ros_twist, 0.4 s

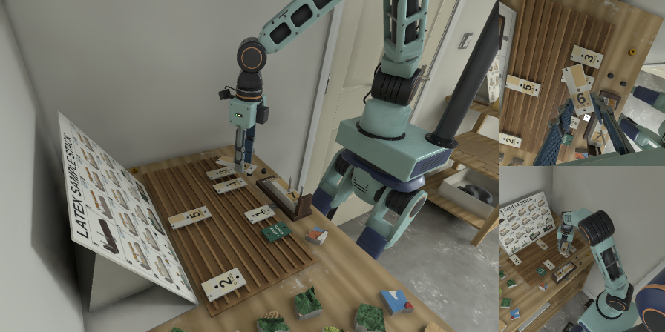R 472 -98 117, 1 -1 -100, -84 -54 0, 41. Base. Camera 832 460 533, -47 -69 -55, -85 52 7

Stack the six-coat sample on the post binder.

twist: {linear: {x: -0.108, y: 0.133, z: 0.034}, angular: {x: 0.02, y: 0.00, z: -0.69}}
gripper: {position: 0.032}
cmd_vel: {linear: {x: 0.000, y: 0.000}, angular: {z: 0.000}}
